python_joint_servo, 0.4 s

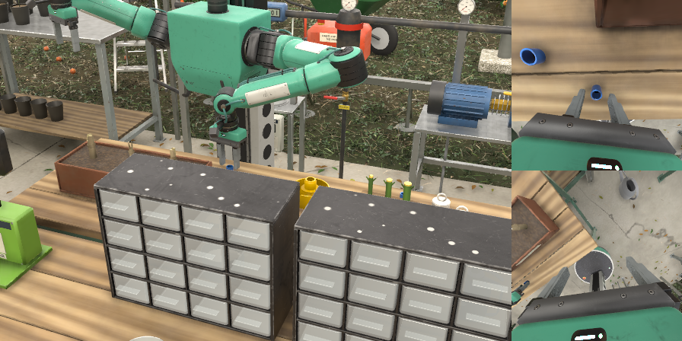R joints 129 51 -100 103 -61 105 -112, 507 -274 358, -1 0 -100, -25 -97 0, 110. L joints 110 66 -123 131 86 -74 64, 421 300 38, 0 1 -100, 0 -100 -1, 45. Torso joints 602. Base. Camera 1763 1314 909, -73 -50 -47, -55 83 -2
right.servo_j([2.249, 0.895, -1.741, 1.801, -1.071, 1.829, -1.949])
right.gripper.move(0.110)
left.servo_j([1.922, 1.145, -2.152, 2.293, 1.499, -1.288, 1.118])
left.gripper.move(0.045)
torso.move(0.602)
base.move(0.000, 0.000, 0.000)

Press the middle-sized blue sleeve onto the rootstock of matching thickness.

right.servo_j([2.252, 0.893, -1.740, 1.798, -1.068, 1.833, -1.949])
left.servo_j([1.880, 1.143, -2.150, 2.287, 1.462, -1.269, 1.126])
torso.move(0.600)
